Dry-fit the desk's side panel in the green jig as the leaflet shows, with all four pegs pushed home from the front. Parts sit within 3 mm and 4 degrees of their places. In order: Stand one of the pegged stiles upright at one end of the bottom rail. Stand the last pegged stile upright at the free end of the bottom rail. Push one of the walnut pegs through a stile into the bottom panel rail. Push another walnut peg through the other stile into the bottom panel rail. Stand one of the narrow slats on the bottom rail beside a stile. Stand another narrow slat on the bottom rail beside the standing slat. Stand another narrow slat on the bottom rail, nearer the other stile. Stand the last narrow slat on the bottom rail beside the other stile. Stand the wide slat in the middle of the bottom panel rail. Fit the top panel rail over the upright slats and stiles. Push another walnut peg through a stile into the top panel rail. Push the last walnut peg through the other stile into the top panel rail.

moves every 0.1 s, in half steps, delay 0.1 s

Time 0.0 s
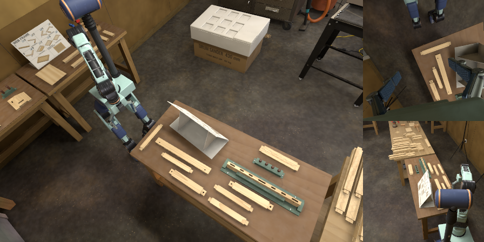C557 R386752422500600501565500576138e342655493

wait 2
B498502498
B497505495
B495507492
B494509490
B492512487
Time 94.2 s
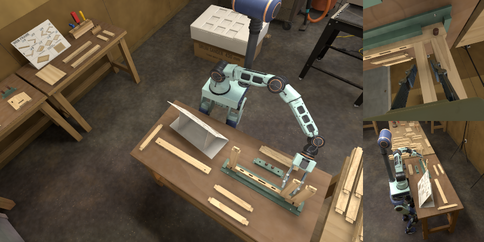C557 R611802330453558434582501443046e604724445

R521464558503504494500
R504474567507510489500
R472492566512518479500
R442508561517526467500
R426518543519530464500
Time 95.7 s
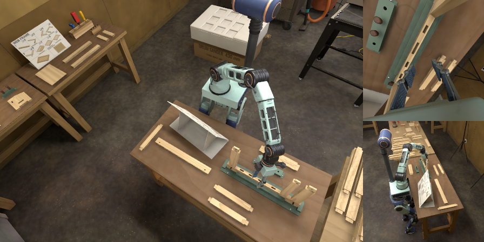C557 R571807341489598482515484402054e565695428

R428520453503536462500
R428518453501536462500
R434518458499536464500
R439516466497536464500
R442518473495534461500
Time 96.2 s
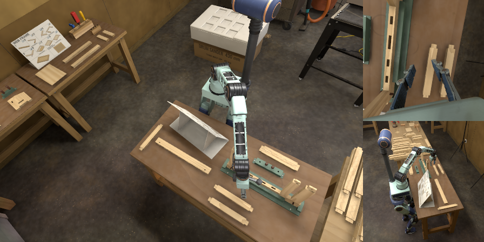C557 R552813328518597484476489404054e540704417

R447518485493532461500
R452520496491532463500
R469532509491528467500
R484546517492520473500
R501550510497510486500
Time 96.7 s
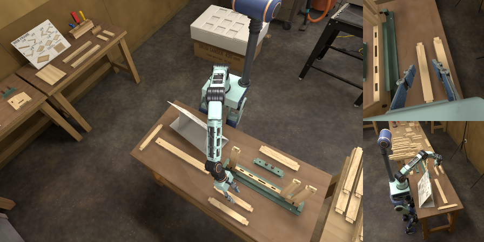C557 R539818325543585470446498416054e516707417

R510546497
R511528495
hold
hold
R500500500
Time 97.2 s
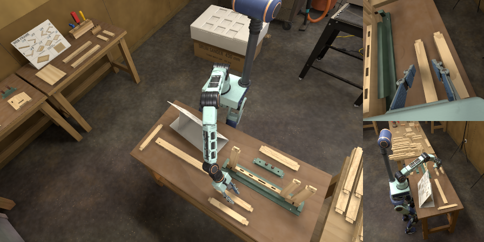C557 R540828326547582467442500419054e511713416

hold
hold
hold
R509508495
R517518491498498500500
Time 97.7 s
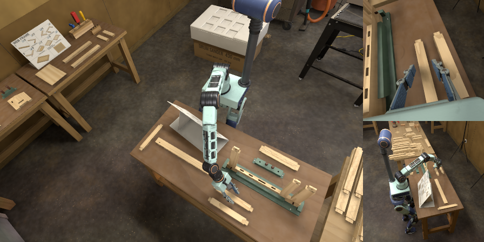C557 R540828326547582467442500419054e511713416

R517526491
R511530493
R507524495
R504516496
R500506498
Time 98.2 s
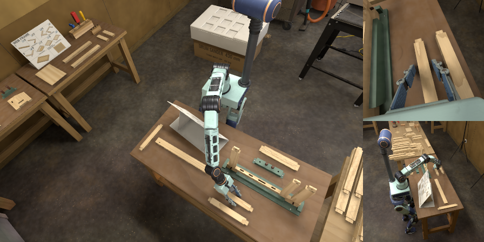C557 R544834324547582467443500418054e512719413

hold
hold
R500500500500500500460
R500500500500500500460
R500500500500500500460
R500500500500500500460
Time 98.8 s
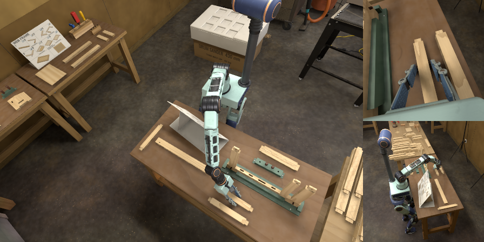C557 R544835323547582467443500418042e512720413

R500500500500500500490
R500500500500500500490
R500500500500500500490
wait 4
R500474500
R502446502
